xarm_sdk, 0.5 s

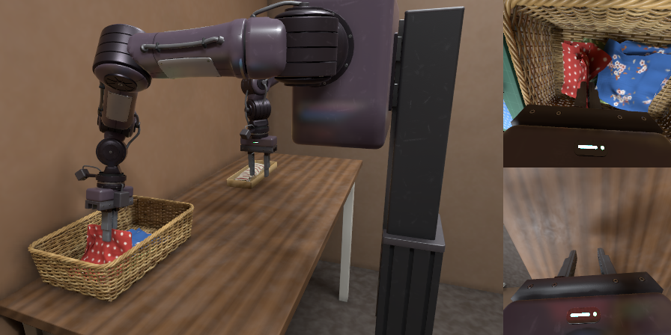R 349 -274 132, 0 0 -100, 100 -1 0, 39. L 567 183 83, 0 24 -97, 0 -97 -24, 3. Base. Camera -78 786 489, 38 -88 -29, -92 -39 -3
right.set_servo_cartesian([349.2, -273.7, 131.5, 180.0, -0.1, 89.5])
right.set_gripper_position(305)
left.set_servo_cartesian([566.8, 182.7, 83.3, -166.2, -0.1, -0.1])
left.set_gripper_position(22)
base.move(0.0, 0.0, 0.0)

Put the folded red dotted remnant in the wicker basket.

right.set_servo_cartesian([349.2, -273.8, 131.5, 180.0, -0.1, 89.5])
left.set_servo_cartesian([566.7, 175.1, 76.7, -165.1, 0.0, -0.1])
left.set_gripper_position(26)
base.move(-0.1, 0.1, 0.0)
